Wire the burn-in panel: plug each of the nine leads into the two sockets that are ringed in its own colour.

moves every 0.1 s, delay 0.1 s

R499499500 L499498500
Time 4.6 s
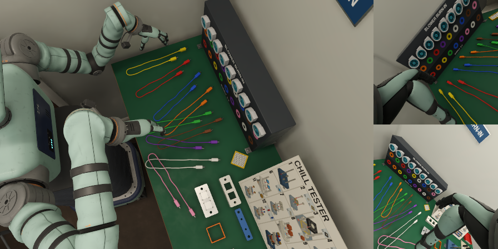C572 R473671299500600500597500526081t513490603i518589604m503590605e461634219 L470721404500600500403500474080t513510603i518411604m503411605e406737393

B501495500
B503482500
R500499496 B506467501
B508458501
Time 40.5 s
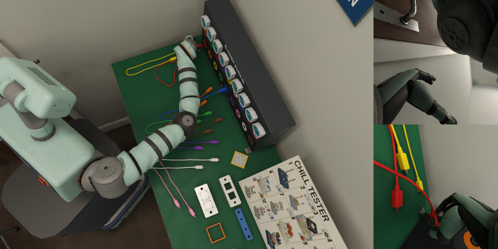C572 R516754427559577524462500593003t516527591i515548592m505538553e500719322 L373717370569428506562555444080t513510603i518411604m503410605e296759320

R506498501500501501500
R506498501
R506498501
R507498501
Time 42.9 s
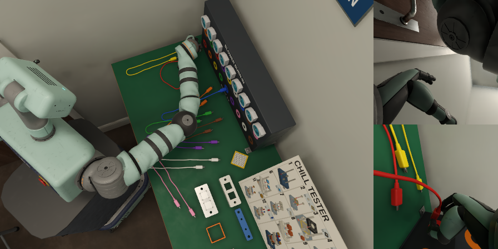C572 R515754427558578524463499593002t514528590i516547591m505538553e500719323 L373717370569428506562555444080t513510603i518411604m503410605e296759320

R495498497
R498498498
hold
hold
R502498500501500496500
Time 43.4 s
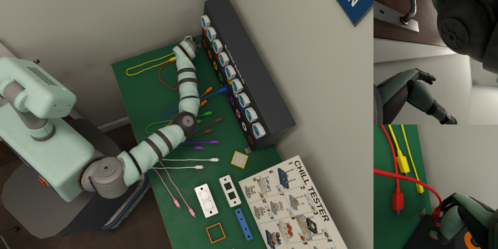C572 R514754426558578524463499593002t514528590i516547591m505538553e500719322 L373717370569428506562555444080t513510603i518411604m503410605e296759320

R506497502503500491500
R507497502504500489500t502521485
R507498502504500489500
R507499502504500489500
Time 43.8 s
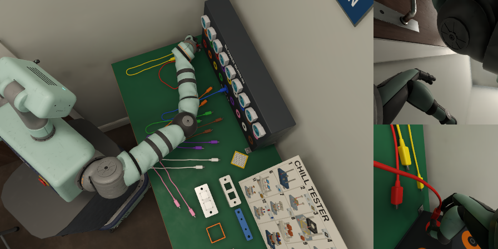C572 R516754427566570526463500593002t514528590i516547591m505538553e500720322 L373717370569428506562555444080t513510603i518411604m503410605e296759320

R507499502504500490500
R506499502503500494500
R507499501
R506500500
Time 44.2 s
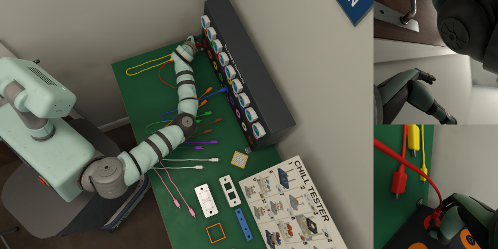C572 R520754429575559529463500593002t514528590i516547591m505538553e500722322 L373717370569428506562555444080t513510603i518411604m503410605e296759320

R506502500
R506501500
R509501500
hold
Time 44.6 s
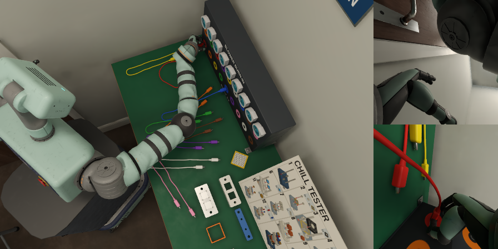C572 R522754429575559530463500593002t514528590i516547590m505538553e499722322 L372717370569428506562555444080t513510603i518411604m503410605e296759320

R507502499i504481488
hold
hold
R503500499t501512494i502490495
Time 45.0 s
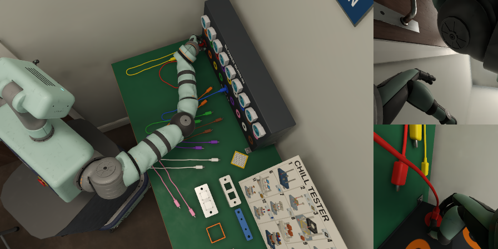C572 R523754430575559530463500593002t514528590i516547590m505538553e499722323 L372717370569428506562555444080t513510603i518411604m503410605e296759321

R501498499t500500499i500499500e501496502
R500498499t500499500i500501500
Rt500498500i500501500
R500498499t499498500i500501500
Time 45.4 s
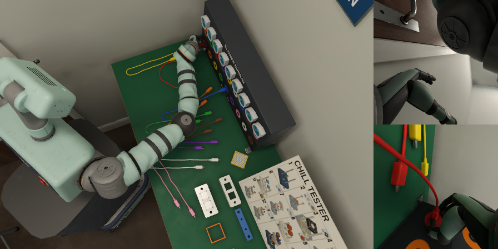C572 R522754430575559530463500593004t515527590i516548590m505538553e499721323 L373717371569428506562555444080t513510603i518411604m503410605e296760321

R498498498t499497500i500502500
R491499494t499493500i499508500m500499503
R484500491t501503499i500499500m500499509
R483502492t502514495i502489495m500499507
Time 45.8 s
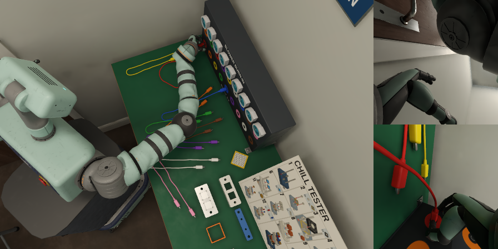C572 R520754429575559530463500593011t514522590i515553590m505537554e500722321 L373717371569428506562555444080t513510603i518411604m503410605e296759321

R487504494t503524490i504479489m500500502
R493503496t500497501i500501501m500500503
R498501498t501504497i501493496m500500501
Rt502513493i503486491m500500499
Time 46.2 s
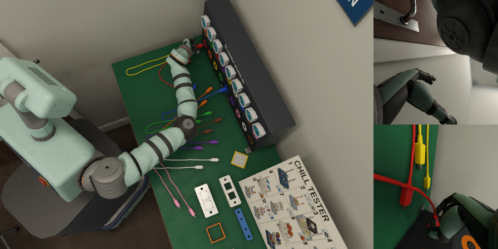C572 R515756427575559530463500593003t515527590i516549591m505536560e501724320 L373717370569428506562555444080t513510603i518411604m503410605e296759320

Rt503519489i504482487
Rt502519489i504483488
Rt502522487i505480486m500500497
hold
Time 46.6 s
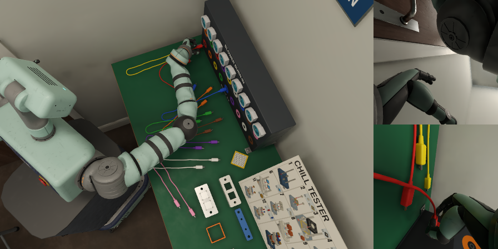C572 R515756427575559530463500593003t516527590i515548590m505536559e500724320 L373717370569428506562555444080t513510603i518411604m503410605e296759320

R500499499
R502499499t502522486m500500497
R503498500
R504498500
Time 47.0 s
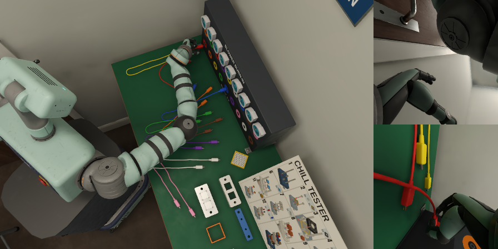C572 R516756427575559530463500593003t516527591i515548592m505536556e500724320 L373717370569428506562555444080t513510603i518411604m503410605e296759320

R506499499
R509499499t501522485i505480484m500501499
R511500500
R511500500
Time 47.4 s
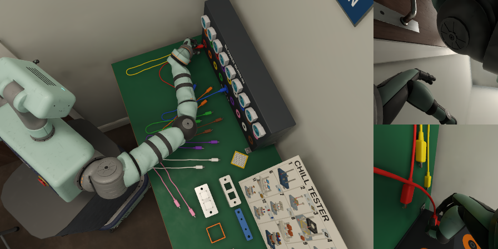C572 R517756427575559530463500593003t517527590i515548591m505537554e500724320 L372717370569428506562555444080t513510603i518411604m503410605e296759321

R509499499
R507499498
hold
hold
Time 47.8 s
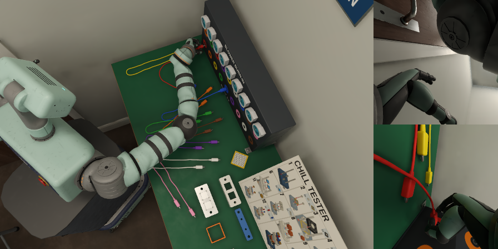C572 R519756427575559530463500593003t518527590i515548591m505537553e500724320 L372717371569428506562555444080t513510603i518411604m503410605e296759321

hold
hold
R502498499t499517491i504483489
R501498499t499506497i501494497
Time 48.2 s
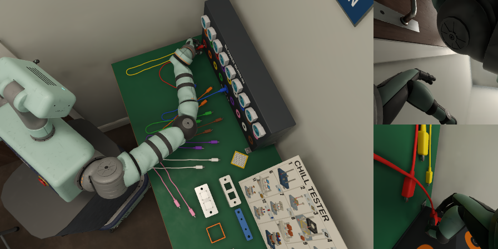C572 R519756427575559530463500593003t518527590i515548591m505537553e500724320 L372717370569428506562555444080t513510603i518411604m503410605e296759321

R500498499t500499500i500501500
R500498499t500498500
R499497498t500498500i500502500
R498496498t500497500i500503500
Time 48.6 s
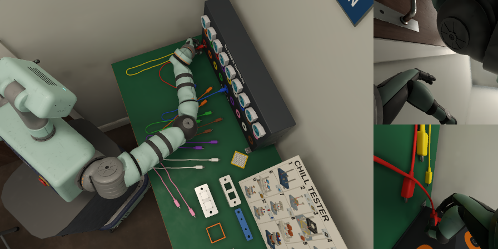C572 R519756427575559530463500593005t518526591i515549592m505537553e501724320 L373717370569428506562555444080t513510603i518411604m503410605e296759321

R497495498t499494501i499507500m500500501
R496494498500499500500t497490501i498512500m500499505
R496494497t496487500i498515499m500499506
R496494497t496485504i498517503m500499506
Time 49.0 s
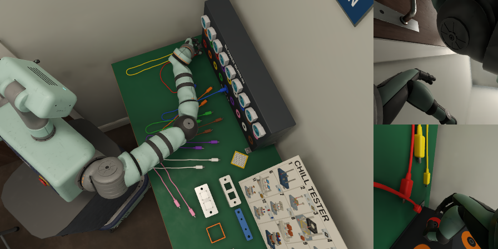C572 R517755427575559530463500593017t516518591i514558592m505537556e501723320 L373717370569428506562555444080t513510603i518411604m503410605e296759320

R495493497i499513505m500500505
R495492497i500508504
R495492497
R495491497i500501500
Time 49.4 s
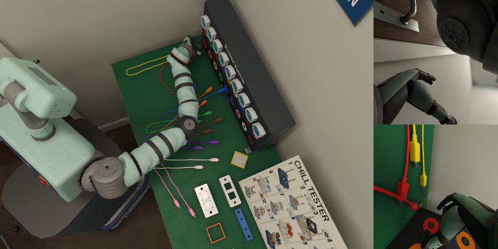C572 R515752426575559530463500593037t513506595i513573596m505536562e502722319 L373717370569428506562555444080t513510603i518411604m503410605e296759320

R495491497
R494491497
R493490497
R492489496
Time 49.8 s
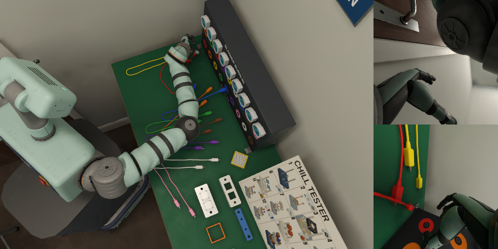C572 R513749425575559530463500593037t513505595i513574596m505536562e502722319 L373717370569428506562555444080t513510603i518411604m503410605e296759320

R491488496
R490487496
R490486495
R491486495
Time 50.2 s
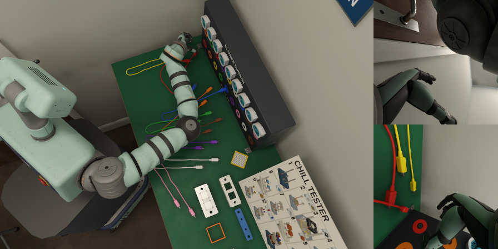C572 R510745424575559530463500593037t513505595i513574596m505536562e503720318 L373717370569428506562555444080t513510603i518411604m503410605e296759320

R494491497
R498496498
hold
hold
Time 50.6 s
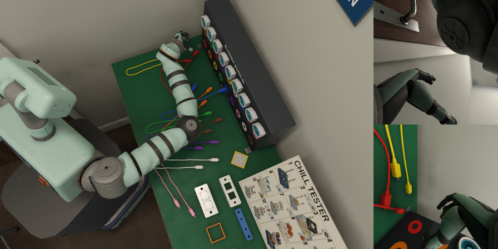C572 R507741423575559530463500593037t513505595i513574596m505536562e503719318 L373717370569428506562555444080t513510603i518411604m503410605e296759320

R502502500499500502500t500502497i500497497
R505506502498501505500t500508495i500492495e499496503
R509508504496501509500t501512496i501488496e497494505
R513510505495501513500t501512497i501489498
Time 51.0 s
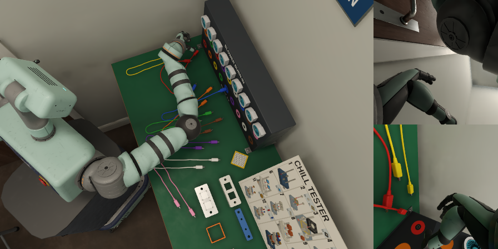C572 R509744424572564528463501593030t513510592i513568592m505536562e503718319 L373717370569428506562555444080t513510603i518411604m503410605e296759320

R513518505496501513500t501506499i501495500
R511525504497500510500i500495500
R509522503498500505500
R505515501i500498500
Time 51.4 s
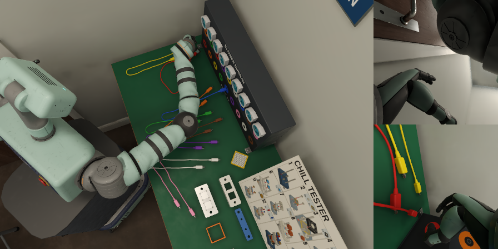C572 R514754426560576523464500593018t514518590i514560592m505536562e501719322 L373717370569428506562555444080t513510603i518411604m503410605e296759320

R502507499t500502500
Rt499500500i500498500
Rt500505498i501493497m500500499
Rt500501500i500499500m500500501
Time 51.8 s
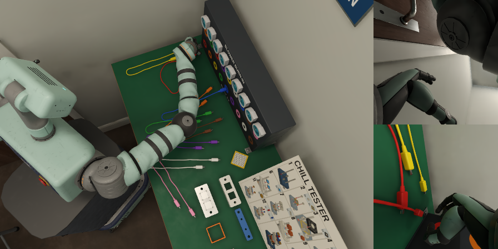C572 R515757426560577523464500593016t514519590i514558592m505536562e500721322 L372717370569428506562555444080t513510603i518411604m503410605e296759320

Rt500502500i500498500
Rt501503501i500497502m500500501
R499498499t501504501
Rt501504500i501495500
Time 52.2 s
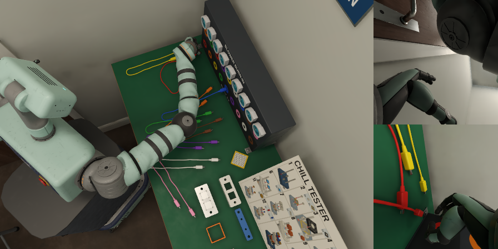C572 R515757426560577523464500593009t514523591i515553592m505536563e500721322 L373717370569428506562555444080t513510603i518411604m503410605e296759320

Rt500504500i501494500
Ri501494500
Rt500503500i500495500
Rt500503500i500495500
